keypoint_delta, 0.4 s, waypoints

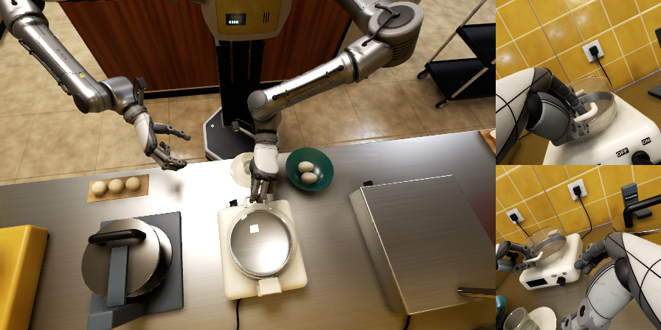R -164 597 334, 83 55 -6, -6 0 -100, 75, tips 11 5 134, 25 96 136, 7 96 136, -11 43 71. L 43 629 209, -14 82 -56, -13 54 83, 2, tips 18 -45 134, 25 -66 135, 6 -61 135, -11 -44 66. Camera 778, 3 90 44, 100 -4 0

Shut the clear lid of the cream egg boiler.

R495499500499499496500499505t500500500i500500500m500500500r500500500 L500499500501499497500503505t500498499i500502499m500501499r500500500
